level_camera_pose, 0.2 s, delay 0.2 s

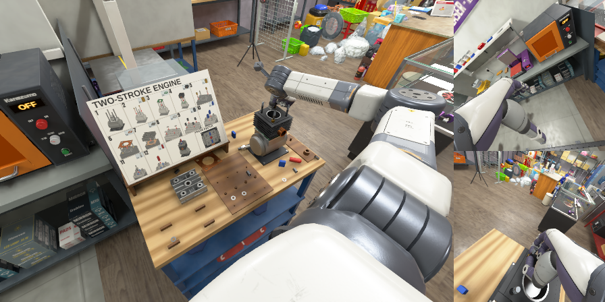R 194 483 706, -18 95 24, 76 -2 66, 0, tips 18 39 103, 19 58 105, 7 45 63, -10 43 56, -22 42 51. L -575 174 -157, 0 100 1, 70 0 -72, 96, tips 15 12 123, 21 -106 124, 4 -106 125, -13 -107 122, -28 -104 102. Base. Head -44 47. Camera 688, 0 73 69, 100 0 0
R549621427482595524576498566000t500500500i500500500m500500500r500500500l500500500 L356543211500600501570500428096t500500500i500500500m500500500r500500500l500500500 B500500500 E500500

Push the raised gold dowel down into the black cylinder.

R549625425483596522576499565000t504524485i505478486r500499500l500500501 L356544210
